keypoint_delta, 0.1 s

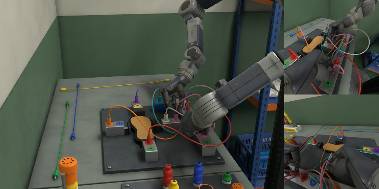R 120 509 1091, 13 74 -66, -99 5 -14, 0, tips 15 37 124, 16 56 125, 6 44 67, -10 41 60, -22 40 54. L 195 523 966, 46 78 43, 74 -7 -67, 0, tips 13 -36 124, 17 -57 126, 7 -45 62, -10 -43 56, -22 -42 51. Base. Camera 593, 0 38 93, 100 0 0

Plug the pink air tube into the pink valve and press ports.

R502506500500501501500501501t500504499i501495499m500500499r500500500l500500499 L501504499499501499499501499t508463480i507538477m500500500r500500500l500500500 B500500500
